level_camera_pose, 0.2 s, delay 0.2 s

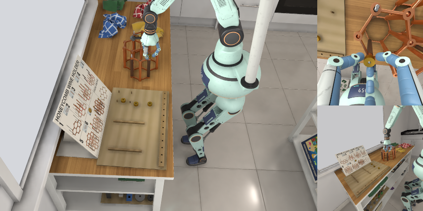R 4 1019 1271, 0 100 1, 39 -1 92, 30, tips 0 -23 146, 19 11 146, -20 12 146. Base. Camera 1189, 4 75 66, 100 -6 0
R501755568500600501539499592030t500500500i500500500m500500500 B500500500

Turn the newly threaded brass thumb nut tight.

R501755568500600500455500589032t500499500i502501501
